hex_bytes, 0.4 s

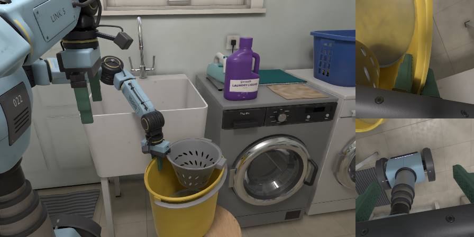R -184 188 464, 0 100 0, 15 0 -99, 110. L -88 600 797, 6 100 -4, -86 7 51, 10. Camera 1264, 0 43 90, 100 1 0

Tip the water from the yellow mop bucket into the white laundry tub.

80080080080080080000080175065C6897EF806FFC
